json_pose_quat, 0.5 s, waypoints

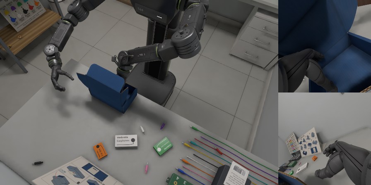R 657 -172 947, -2 96 -26, 100 2 -1, 52, tips 13 7 105, 18 72 105, 4 72 105, -11 73 102, -23 74 92. L 533 36 883, -1 0 -100, -100 -3 1, 81, tips 12 11 103, 18 -89 104, 3 -89 105, -11 -90 102, -23 -88 85. Base. Camera 921 375 1740, -44 -23 -86, -51 86 3
{"right": {"position": [0.657, -0.172, 0.947], "rotation": [0.435, -0.558, -0.566, -0.423], "gripper": 0.052, "thumb": [0.013, 0.007, 0.105], "index": [0.018, 0.072, 0.105], "middle": [0.004, 0.072, 0.105], "ring": [-0.011, 0.073, 0.102], "little": [-0.023, 0.074, 0.092]}, "left": {"position": [0.533, 0.036, 0.883], "rotation": [0.002, 0.717, -0.697, -0.002], "gripper": 0.081, "thumb": [0.012, 0.011, 0.103], "index": [0.018, -0.089, 0.104], "middle": [0.003, -0.089, 0.105], "ring": [-0.011, -0.090, 0.102], "little": [-0.023, -0.088, 0.085]}, "base": [0.000, 0.000, 0.000]}

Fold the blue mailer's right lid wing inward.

{"right": {"position": [0.595, -0.125, 0.939], "rotation": [0.435, -0.557, -0.570, -0.420], "gripper": 0.053, "index": [0.018, 0.071, 0.105], "ring": [-0.011, 0.072, 0.102], "little": [-0.023, 0.075, 0.092]}, "left": {"position": [0.532, 0.038, 0.807], "rotation": [0.001, 0.708, -0.707, 0.001], "thumb": [0.012, 0.011, 0.104], "little": [-0.023, -0.088, 0.086]}}
